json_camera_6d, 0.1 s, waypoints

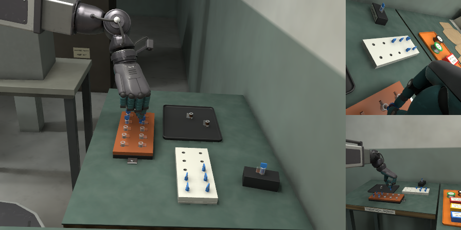R -92 -2 869, -9 84 53, 48 51 -72, 0, tips 23 38 123, 21 54 120, 6 29 74, -7 27 66, -18 29 66. Base. Camera 495, 7 -88 -46
{"arm": {"position": [-0.092, -0.002, 0.869], "rotation": [0.875, -0.186, 0.447, 0.475, 0.508, -0.719], "gripper": 0.000, "thumb": [0.023, 0.038, 0.123], "index": [0.021, 0.054, 0.120], "middle": [0.006, 0.029, 0.074], "ring": [-0.007, 0.027, 0.066], "little": [-0.018, 0.029, 0.066]}, "base": [0.000, 0.000, 0.000]}

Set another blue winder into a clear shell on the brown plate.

{"arm": {"position": [-0.135, -0.009, 0.897], "rotation": [0.987, -0.007, 0.161, 0.140, 0.538, -0.831], "gripper": 0.000, "thumb": [0.023, 0.041, 0.122], "index": [0.021, 0.051, 0.119], "middle": [0.006, 0.029, 0.074], "ring": [-0.008, 0.026, 0.067], "little": [-0.016, 0.029, 0.065]}, "base": [0.000, 0.000, 0.000]}
